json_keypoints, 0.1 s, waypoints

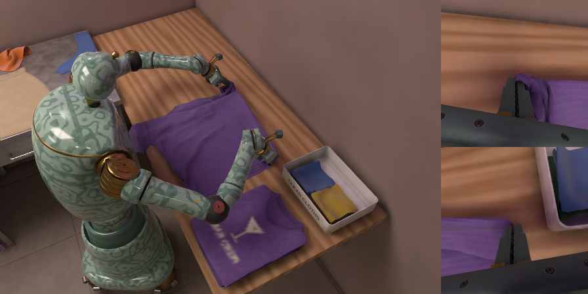R 680 -237 861, 55 5 -83, 9 -100 0, 2. L 730 251 862, 69 -14 -71, -21 -98 0, 2. Base. Camera 118 -950 1984, 27 59 -77, 89 -45 -3
{"right": {"points": [613.4, -243.1, 960.4, 678.7, -226.4, 860.5, 680.6, -248.4, 860.6]}, "left": {"points": [647.3, 267.9, 947.6, 727.8, 239.8, 862.4, 732.3, 261.3, 862.5]}, "base": [0.0, 0.0, 0.000]}

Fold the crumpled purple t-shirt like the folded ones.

{"right": {"points": [646.6, -236.3, 949.4, 711.8, -221.6, 849.1, 713.2, -243.4, 849.2]}, "left": {"points": [685.2, 271.0, 936.3, 768.1, 246.6, 852.4, 771.6, 266.2, 852.6]}, "base": [0.2, 0.0, 0.000]}
